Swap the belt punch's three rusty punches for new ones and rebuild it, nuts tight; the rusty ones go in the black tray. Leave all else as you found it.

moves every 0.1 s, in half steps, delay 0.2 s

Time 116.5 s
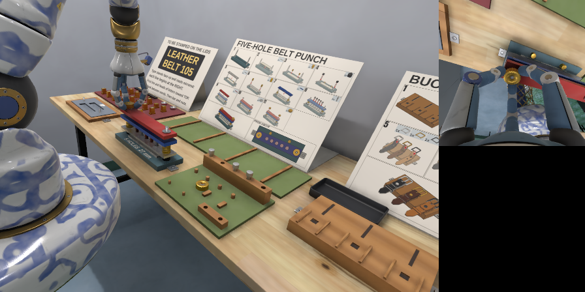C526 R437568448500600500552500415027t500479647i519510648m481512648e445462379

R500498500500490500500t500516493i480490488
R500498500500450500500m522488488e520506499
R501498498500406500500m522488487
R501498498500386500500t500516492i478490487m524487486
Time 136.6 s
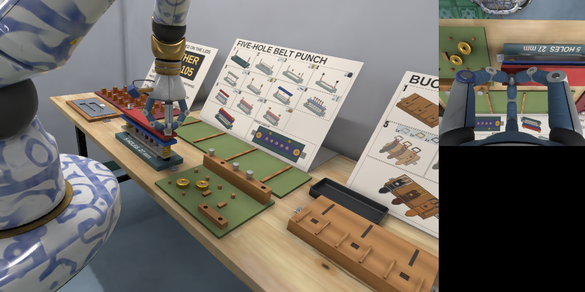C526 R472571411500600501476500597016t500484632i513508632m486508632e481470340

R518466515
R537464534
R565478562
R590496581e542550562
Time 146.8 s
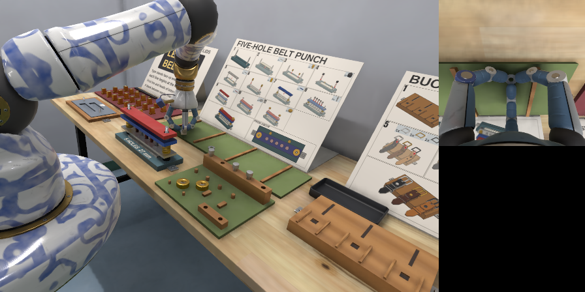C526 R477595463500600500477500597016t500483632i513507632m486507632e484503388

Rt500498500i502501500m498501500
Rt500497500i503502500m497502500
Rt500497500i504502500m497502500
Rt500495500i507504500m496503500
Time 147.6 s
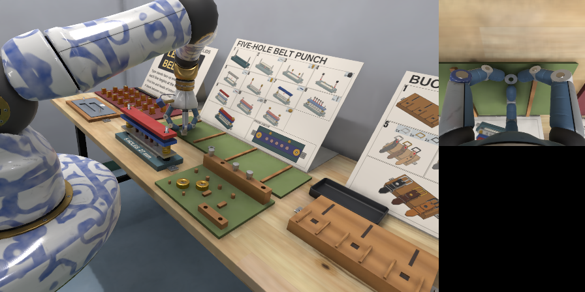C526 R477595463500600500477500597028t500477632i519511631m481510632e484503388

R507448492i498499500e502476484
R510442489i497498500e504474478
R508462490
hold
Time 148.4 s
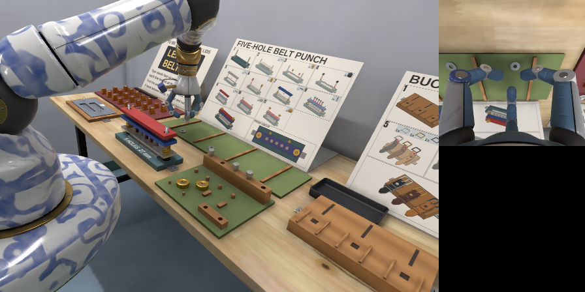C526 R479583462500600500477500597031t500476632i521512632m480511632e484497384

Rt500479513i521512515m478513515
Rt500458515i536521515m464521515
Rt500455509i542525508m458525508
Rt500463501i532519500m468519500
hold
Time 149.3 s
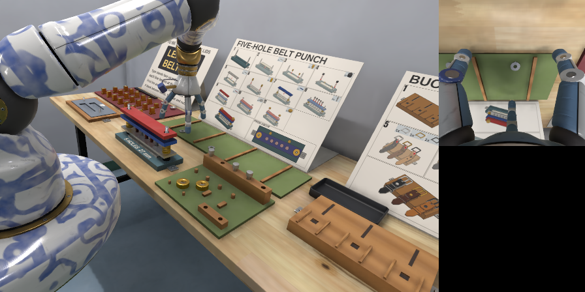C526 R479583462500600500477500597142t500419647i570541647m430541647e484497384

R499444497500510500500t500513500i490494500m511494500
R489418483500538500500t500510500i490495500m510494500
R477406464500566500500t500506500i490495500m510494500e478430460
R457424438500578500500i490495500m510494500e474420442
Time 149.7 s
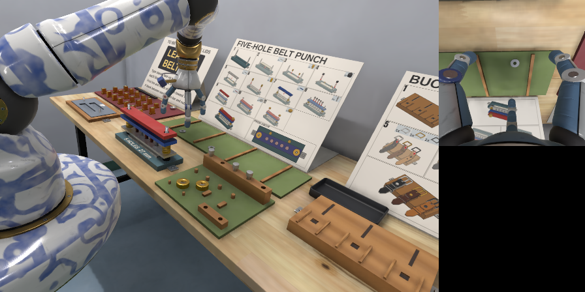C526 R479576461500600500481500598129t500430647i564537647m437536647e483494383

R439454414497582501500t500504500i491494500m510494500e464412430
R433480404497582501500t500505500i491494500m510494500e453414430
R435496404497578501500t500507500i490494500m510494500e447424434
R449508422497558503500t500508500i490494500m509495500
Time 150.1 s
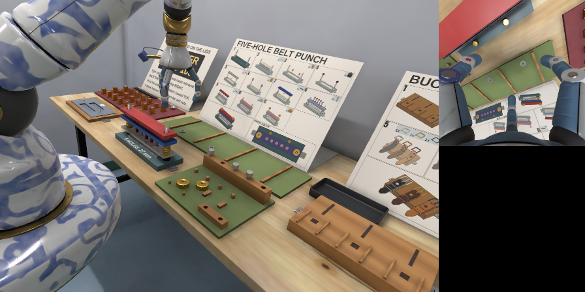C526 R469560449501600501536499593106t500436647i552530647m449530647e476476371

R465514449497534503500t500508500i496498500m504498500
R482510474t500508500i496498500m503498500
R495502492499504502500t500508500m502499500
Rt500498500m503499500
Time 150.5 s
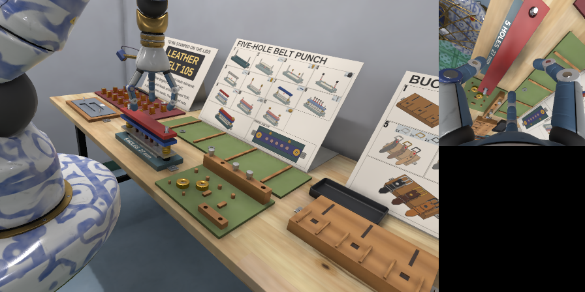C526 R458561432501600500572499569085t500445647i542524647m459524647e466463360

Rt500502499i492495499m508496499
R500504500t500504500i499500500m501500500
R500516500t500510499i492495499m508495499
R500530500500498500500t500503500i503502500m496502500
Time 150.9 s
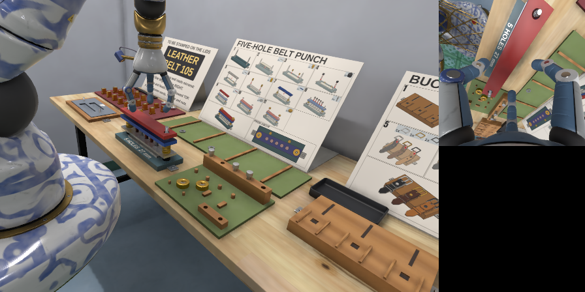C526 R457562431500600500573500568078t500449647i539523647m462522647e466463359

R501540498
R501540498t500498500
R500532500
R500520500e510510508
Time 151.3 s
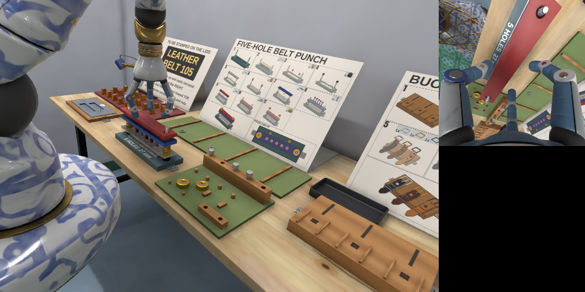C526 R457568431500600500573500568071t500455647i537522646m463522646e468465362

R500510500
hold
hold
Rt500503500i498499500m502499500
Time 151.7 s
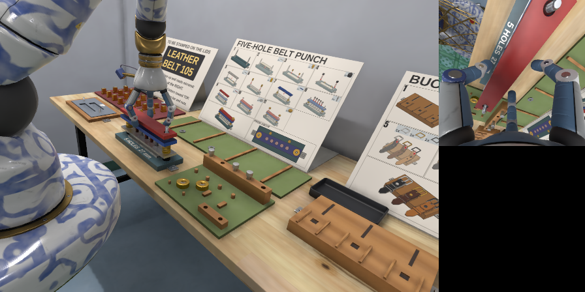C526 R457573431500600500573500569075t500454647i539523646m460523646e470467364

Rt500508500i493496500m507496500
Rt500512500i490494500m510494500
Rt500512500i490494500m510494500
Rt500499500i490494500m510494500
Ri490494500m510494500
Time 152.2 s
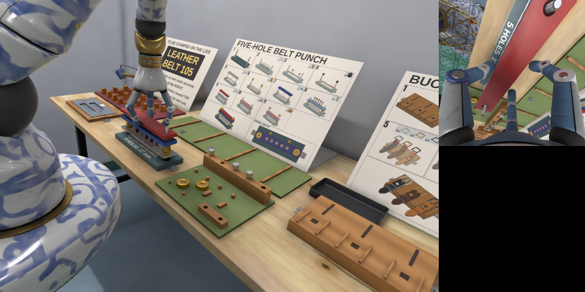C526 R457573431500600500573500569063t500461647i534520647m465520646e470467364

Ri490494500m510494500
Ri489494500m510494500
Rt500508498i494496497m506496497
Rt500522494i482488489m518489489
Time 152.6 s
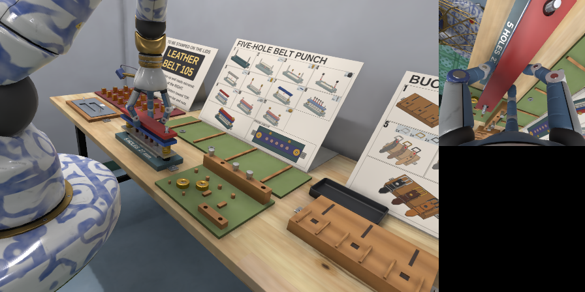C526 R457573431500600500573500569047t500460647i523514647m476514647e470467364

Rt500533487i472481478m528482478
Rt500535486i472479477m528480478
Rt500537483i480478482m519479483
Rt500536485i481481483m518482484
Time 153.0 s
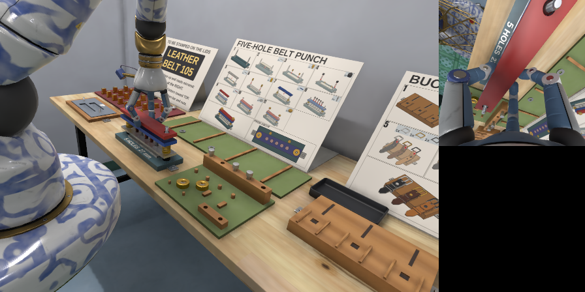C526 R457573431500600500573500569030t500462646i510512642m490512642e470467364

Rm518482485
hold
hold
hold
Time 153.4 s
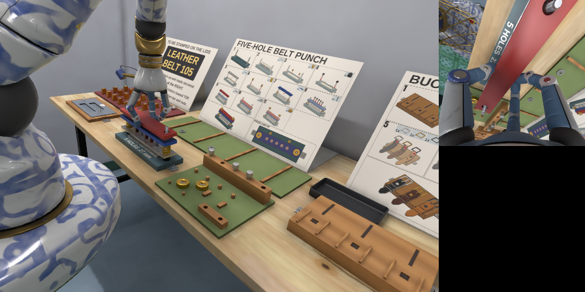C526 R457573431500600500573500569026t500462646i506511640m494511640e470467364

hold
R500496500
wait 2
R501478498
R500462500
R498458499
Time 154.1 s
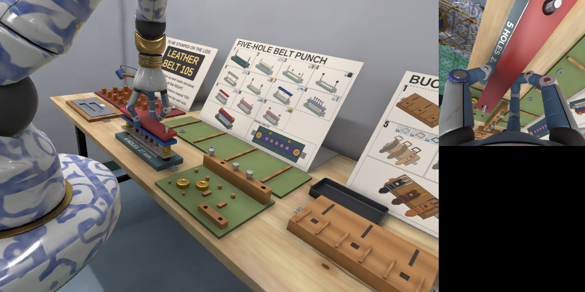C526 R457573431500600500573500569026t500462646i506511640m494511640e470467364

R504454501
R515454516
R530462534e515514512
R555480560e534538536
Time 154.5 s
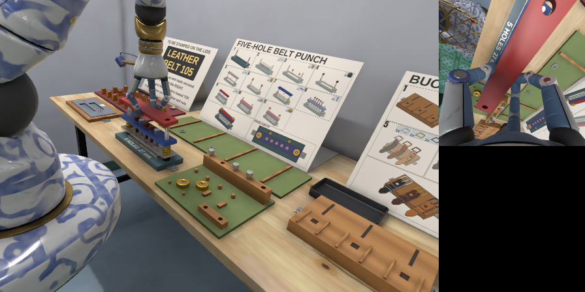C526 R458564432500600500573500569026t500462646i506511640m495511640e467464360

R573494581e541556557
R580502590
R582508591
R580524586
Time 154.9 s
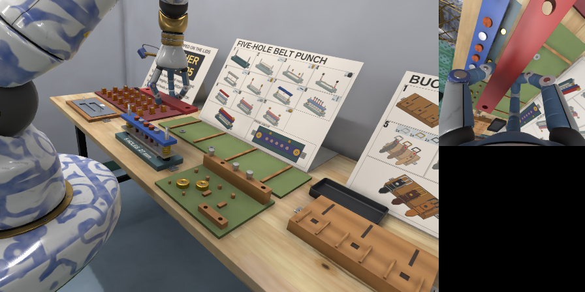C526 R471561446499600499573501568026t500462646i506511640m495511640e473471367

R572544579
R555572560e518582557
R535594538
R517588519
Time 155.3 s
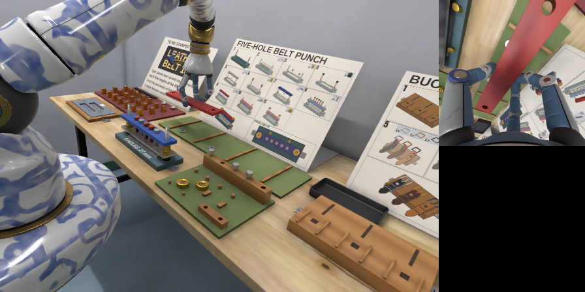C526 R488569464499600499573501568026t500463646i506512640m495512640e478488384

R504570506
R500546500
R499528497
R499510497
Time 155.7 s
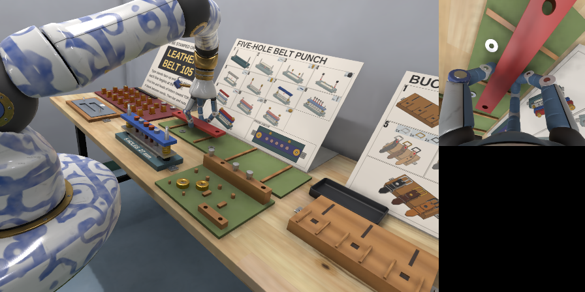C526 R491588468500600499573501568026t500463646i506512641m495512640e480501391

hold
R500494500
hold
R500498500t500527490i484487487m515487488
Rt500510498i494495497m505495497
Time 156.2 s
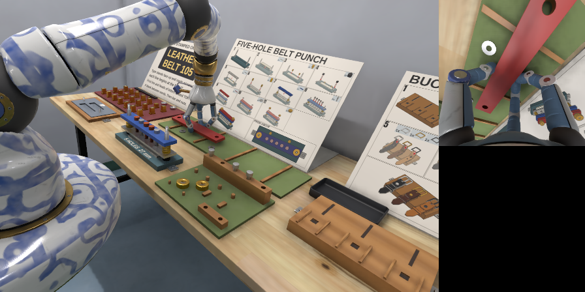C526 R491591468500600500573500568026t500463646i506512641m495512640e481502391

Rt500499500i501500500m499500500
Rt500499500i501500500m499500500
Rt500498499i501500499m499500499
Ri502500499m499500499
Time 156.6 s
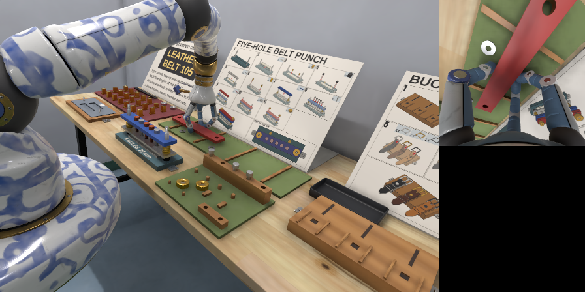C526 R491591468500600500573500568030t500460647i507513642m493513641e481503392

Rt500495500i508502501m492502501
Rt500488500i525510504m475510504
Rt500491500i533511504m467511505
Rt500496500i523507503m477507504
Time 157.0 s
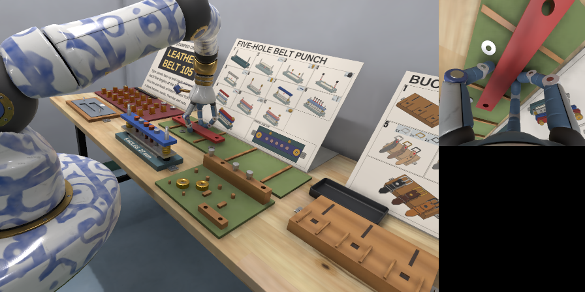C526 R491590468500600500573500568037t500457646i512515642m489515641e481503392

Rt500502500i510501501m490501502
Rt500504500i501499501
Rt500505500
Rt500505500
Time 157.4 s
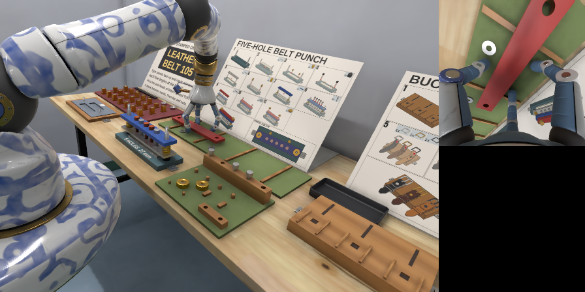C526 R491590468500600500573500568075t500451646i538522646m463522646e481503392

hold
hold
Rt500501500
hold
R500502500
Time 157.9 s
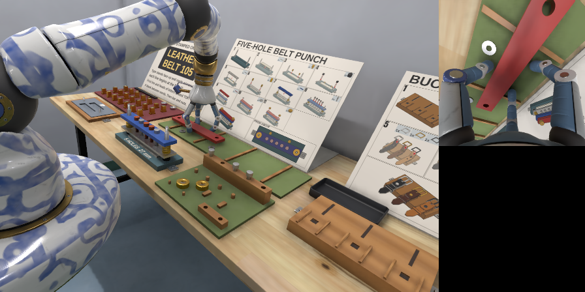C526 R491590468500600500573500568070t500457646i537522646m463521646e481503392

hold
hold
hold
R500472500
R499442497500496500500t500502500i498498500m502498500
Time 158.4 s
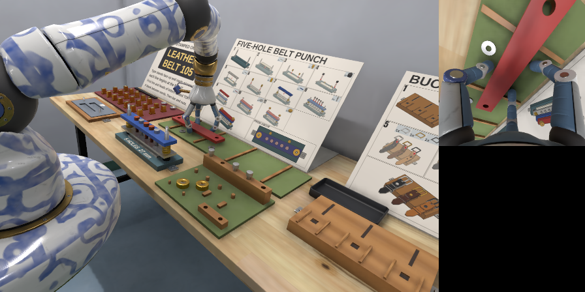C526 R491591468500600500573500568070t500457646i537522646m463521646e481503392

R494414494500474500500t500508500i493496500m507496500e495462479
R486398484500450500500t500512500i490494500m510494500e498456471
R465406462500440500500t500512500i490494500m510494500e501440451
R442428437500436500500t500512500i490494500m510494500e502432435
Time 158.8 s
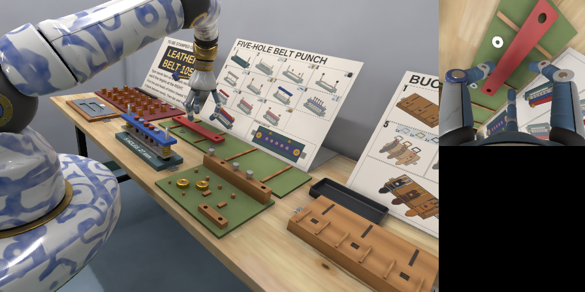C526 R490576467500600500563500578061t500461646i533520646m467519647e480497389

R427462419498434499500t500512500i490494500m510494500e502436429
R420488410497434501500t500502499i496498499m504498499e502446429
R417500411497436503500t500512495i484491493m516491493e500456434
R420502414497440503500t500503500i497498500m503498500e499466442
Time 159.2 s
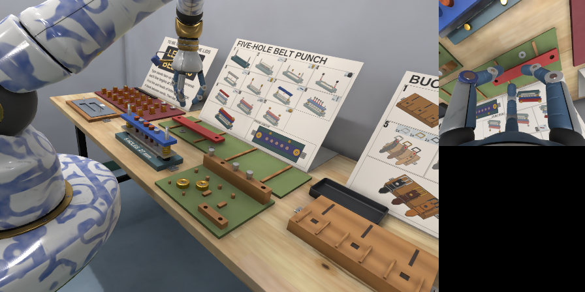C526 R477564453501600501519499598033t500477646i522513647m479512647e480483376

R438502429497456501500t500506498i493496497m508496497e497476454
R456502450497474501500t500514494i483490490m517490490
R477502475t500498502i503501502m498501502
Rt500505498i493496497m507496497
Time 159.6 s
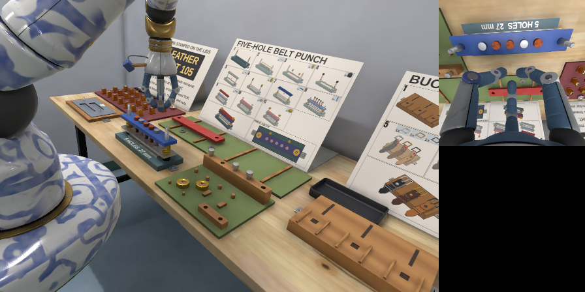C526 R462564436502600501481500598017t500482644i514508644m487508644e479474363

Rt500491505i510507507m489507507
R500500500499498502500m492505504
Ri508505504
hold
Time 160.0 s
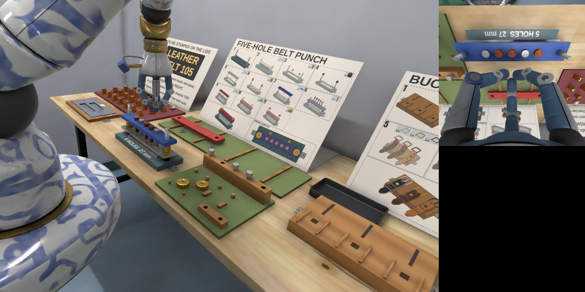C526 R460564434501600500478500598011t500484644i511507644m489506644e479473361

R497502497
R485512484
R473522473
R473534475
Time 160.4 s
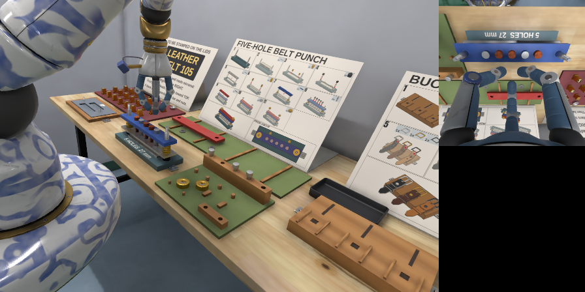C526 R459565434500600500477500597023t500480647i517510646m483510647e479473361

R481542482
R491534490
R498520495
R501510498
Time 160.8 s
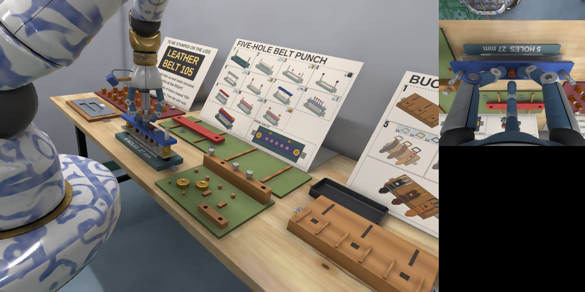C526 R454573429500600500477500597023t500480647i517510646m483510647e478472361

R500506500
hold
hold
R500502500t500504500i497498500m503498500e509506499
R500500500
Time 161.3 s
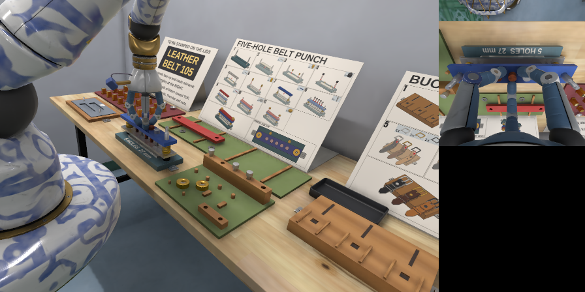C526 R454574429500600500477500597023t500480646i517510646m483510646e478473362

R500498500t500505500i496498500m504498500
Rt500504500i496498500m504498500
Rt500504500i496498500m499500500
R500500500t500504500i496498500m499500500
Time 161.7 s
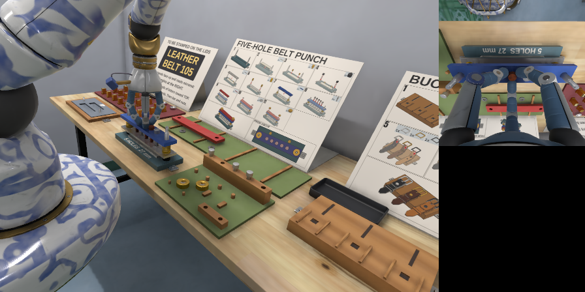C526 R454574429500600500477500597016t500485646i514508646m485509647e479473362

Rt500505500i501500500
Rt500502499i497498498m506497498
R500496500t500504497i493495495m511494495
R500478500i491495496
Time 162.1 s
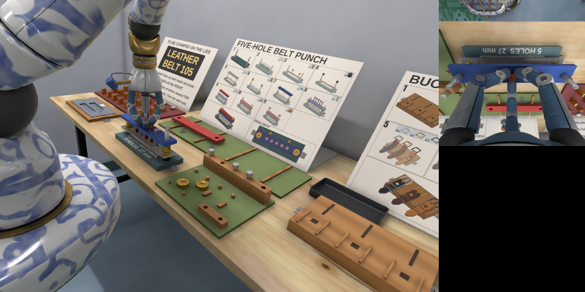C526 R454574429500600500477500597013t500489647i512507647m484509647e479473362

R500458500t500504497i492497496m509495496
R500448500i492498497
R504444499t500505498
R522434493497498497500t500506498i491498496m510495496
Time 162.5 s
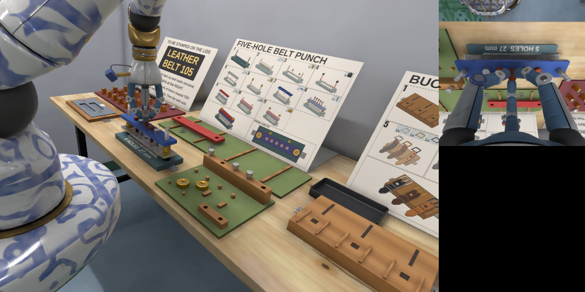C526 R454567429500600500477500597011t500488646i512506646m486508646e478471359

R543432486492494493500t500506497i490497495m511495494e494488475
R577458475487490489500t500507497i489496495m512494494e508500477
R607490464483488488500i489496494e516508480
R619502460483488488500e519512481
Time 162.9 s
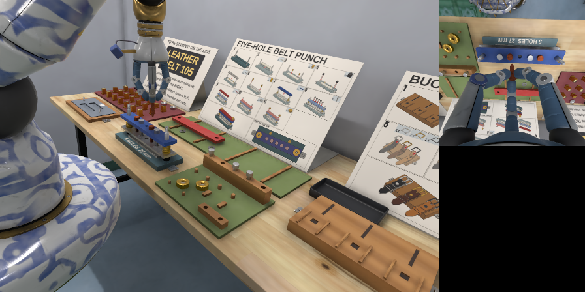C526 R461553426504600497474504597010t500489646i511506646m486508647e475467353

R621504460484488486500e520514486
R623506459482488485500e520516490
R621506459482488485500e520518492
R621506459482488485500
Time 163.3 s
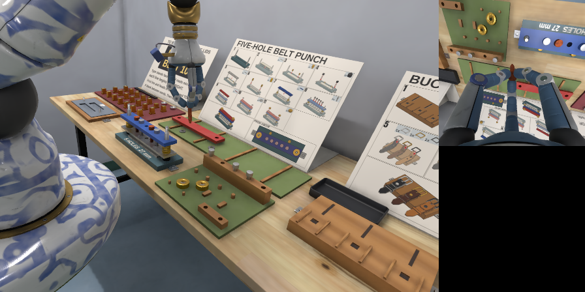C526 R487553417514598485466518592010t500489646i511506646m486508647e479470349

R621506459481486487500
R622506461481488487500
R622506461481488487500e524526504
R621506459479488486500e526530505
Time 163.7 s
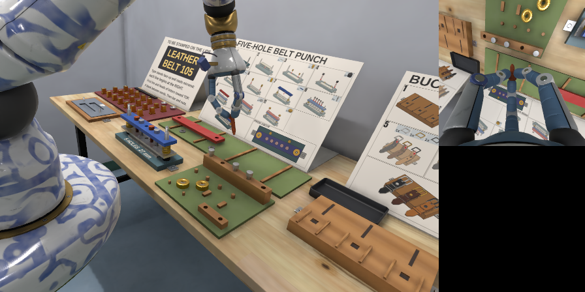C526 R515554407523594474460534585010t500489646i511506646m486508647e484474347

R621508459479488486500i489497495e525532507
R622510461481488487500e526534511
R621514460481488487500e525538513
R619528460479488486500e527546518
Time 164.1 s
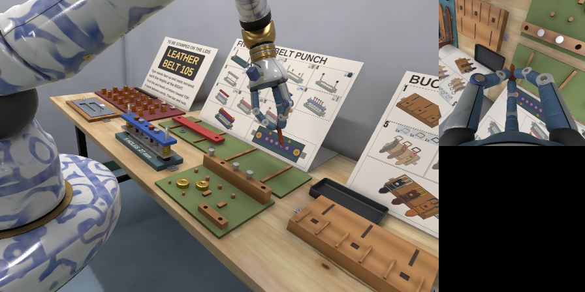C526 R541556398533587463457549576010t500489646i511506646m486508647e490481348

R614542462479488486500e530554522
R606558466479488486500e531562526
R594570470481490489500e528570527
R572564477484492490500
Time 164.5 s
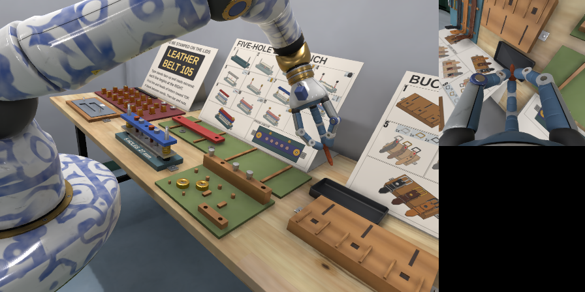C526 R567562388542578454455562564010t500489646i511506646m486508647e496491352

R550548484490494492500
R526524492
hold
R500502500
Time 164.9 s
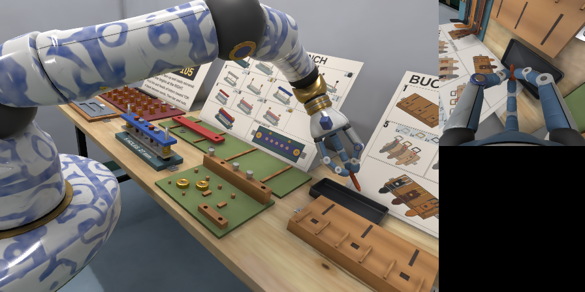C526 R581574383547571448456570556010t500489646i511507646m486508647e501504357

hold
hold
hold
R509514486t500505497i489498495m513495494
